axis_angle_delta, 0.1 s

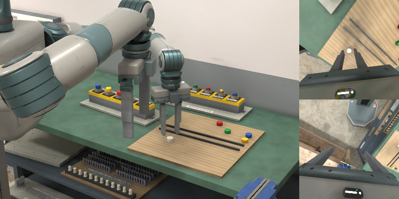R 495 -166 311, 0 0 -100, 0 100 0, 128. L 472 324 50, 0 1 -100, 86 52 0, 39. Base. Camera 807 -1221 820, -24 89 -38, 97 25 0

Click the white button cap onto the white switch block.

right position: 0.0 0.0 0.0; rotation: 0.62 -0.78 -0.02 0.1
left position: 0.0 0.0 -0.2; rotation: -0.27 -0.66 -0.70 0.2
base: 0.0 0.0 0.0
